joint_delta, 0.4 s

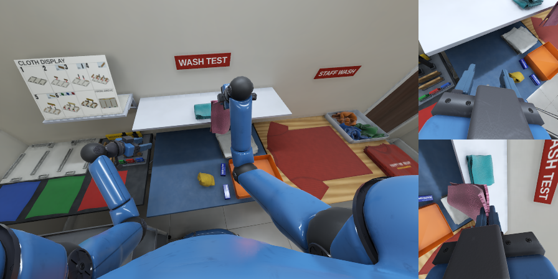R joints -9 37 117 -3 -110 -89, 648 -134 1350, 69 7 -72, 71 7 70, 8. L joints 26 12 115 45 -97 -46, 565 278 1185, 61 -48 -62, -62 -79 0, 58. Torso joints 842. Base. Head -6 52. Camera 105 -8 1761, 61 -7 -79, -11 -99 0

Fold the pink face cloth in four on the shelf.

R570477507551514467492 B500500500 E500500
